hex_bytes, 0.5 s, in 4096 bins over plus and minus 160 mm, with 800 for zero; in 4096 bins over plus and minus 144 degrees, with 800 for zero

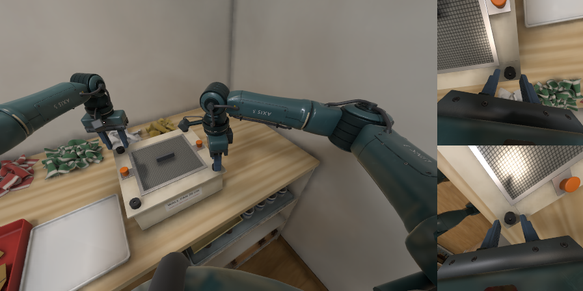R -8 387 379, 0 100 0, -16 0 99, 42. L -350 388 460, -1 100 0, -98 -1 -17, 42. Base. Camera 533, 0 65 76, 100 0 0

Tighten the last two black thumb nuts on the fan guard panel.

7F15E24A27FE8026D09EFA177E34CB7FE7FF7A99DC800800800
